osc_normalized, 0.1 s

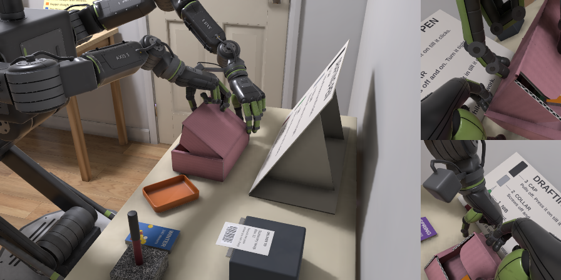R 555 46 115, 21 10 -97, 88 42 23, 50, tips 16 13 125, 23 78 125, 6 77 124, -10 41 64, -21 39 58. L 641 101 47, 18 -19 -97, -63 73 -26, 44, tips 15 -17 124, 24 -76 125, 6 -76 125, -10 -40 66, -21 -39 60. Base. Camera 858 -855 561, -28 82 -49, 95 31 -2

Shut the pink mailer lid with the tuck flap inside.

[-0.002, -0.003, -0.030, 0.000, 0.000, 0.000, -0.03, 0.000, -0.021, 0.002, 0.001, 0.012, 0.002, 0.000, 0.009, 0.001, 0.000, 0.000, 0.011, -0.002, -0.001, 0.011, 0.001, -0.004, -0.001, 0.000, 0.000, 0.000, 0.00, 0.000, 0.000, 0.000, 0.000, 0.000, 0.000, 0.000, 0.000, 0.000, 0.000, 0.000, 0.000, 0.000, 0.000, 0.000, 0.000, 0.000, 0.000]
